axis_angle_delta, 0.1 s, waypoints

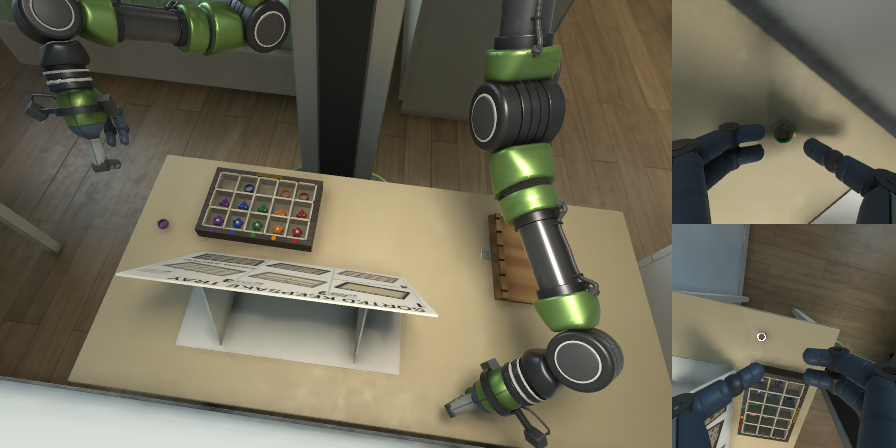R 321 -379 173, 0 0 -100, -95 -30 0, 37, tips 0 -28 130, 12 26 130, -12 26 131. L 636 315 20, 0 0 -100, 50 -87 0, 37, tips 0 28 130, 12 -26 131, -12 -26 131. Base. Camera 716 54 730, -48 -3 -88, -11 99 3

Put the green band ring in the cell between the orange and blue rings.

right position: 0.0 0.0 0.0; rotation: 0.10 0.03 0.99 0.8; gripper: 3.7; thumb: 0.0 0.0 0.0; index: 0.0 0.0 0.0; middle: 0.0 0.0 0.0
left position: 0.0 -0.2 -1.4; rotation: 0.02 -0.84 -0.55 0.2; gripper: 2.4; thumb: 0.0 -0.8 0.0; index: 0.0 0.8 0.0; middle: 0.0 0.7 0.0
base: 0.0 0.0 0.0
